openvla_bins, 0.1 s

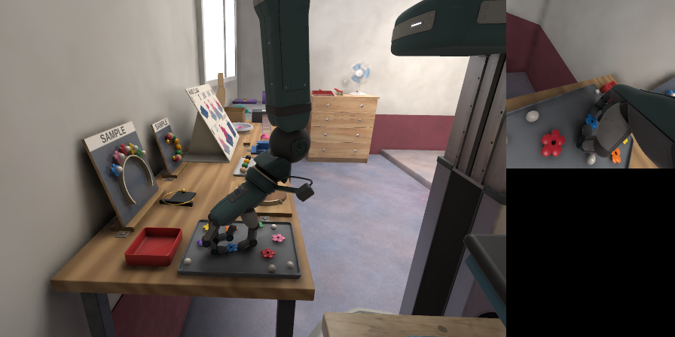R -42 161 522, -4 94 33, -94 7 -32, 10, tips 17 28 106, 18 63 108, 6 43 71. Base. Camera 327, 1 -94 -34

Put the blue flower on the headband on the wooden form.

128 126 127 128 128 128 23 128 128 128 128 128 128 128 128 128 128 128 128
